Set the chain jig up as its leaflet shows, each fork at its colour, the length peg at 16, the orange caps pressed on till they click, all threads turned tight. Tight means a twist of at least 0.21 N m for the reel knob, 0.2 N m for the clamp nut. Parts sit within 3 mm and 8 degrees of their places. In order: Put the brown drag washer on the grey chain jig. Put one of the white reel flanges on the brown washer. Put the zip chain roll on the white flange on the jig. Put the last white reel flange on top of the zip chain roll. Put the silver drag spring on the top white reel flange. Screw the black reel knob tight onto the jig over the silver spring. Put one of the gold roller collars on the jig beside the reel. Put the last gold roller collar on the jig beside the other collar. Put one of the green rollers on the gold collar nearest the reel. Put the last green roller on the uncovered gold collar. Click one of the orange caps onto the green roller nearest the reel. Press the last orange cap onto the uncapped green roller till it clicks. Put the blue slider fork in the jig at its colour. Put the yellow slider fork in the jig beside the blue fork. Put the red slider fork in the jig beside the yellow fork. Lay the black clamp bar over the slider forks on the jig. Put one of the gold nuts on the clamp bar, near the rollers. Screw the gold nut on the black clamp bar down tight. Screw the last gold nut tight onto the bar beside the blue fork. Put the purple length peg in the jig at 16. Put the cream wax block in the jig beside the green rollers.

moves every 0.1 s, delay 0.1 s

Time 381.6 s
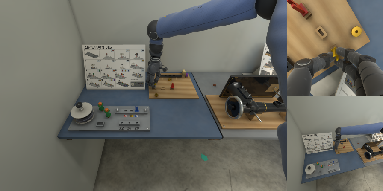C543 R511634425500600501434500425000t500489677i515511678m485509678e593507363 E495543

Rt500509496i500492497m500495498
R499497499
R499492499
R497485497
R490479487
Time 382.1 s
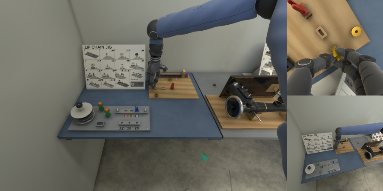C543 R511633425500600500434500425000t500492676i515511678m485506676e593506363 E495543

R482476474499500500500t500506498i500491497
R475476463e495486496
R471477457e492485497
R468480454498500500500e491488498
R467482452e489491500
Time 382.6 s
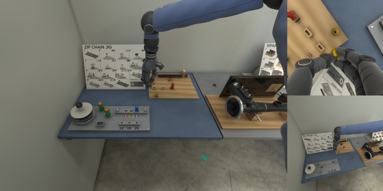C543 R502622412500600500434500425000t500492676i515511678m485506676e592499360 E495543

R468486452498500500500e487494501
R467488452498500500500e485495502
R467494451497500500500e483499504
R467500452497501500500e481502506
R470513456e480510510
